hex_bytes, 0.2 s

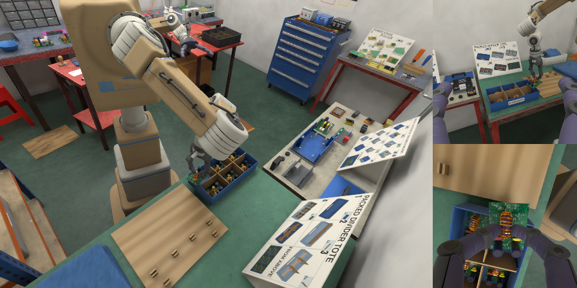R 4 679 504, -7 99 -14, -83 2 56, 10, tips 0 -12 146, 0 14 146. L -41 426 1013, 43 7 -90, -90 1 -44, 126, tips 0 75 146, 0 -74 147. Base. Camera 812, 8 71 70, 99 -12 0

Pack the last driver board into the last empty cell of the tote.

69882E7D07BF834988FFF8008008008008008007FE7FE7F8800800800000800800800800800800800800800
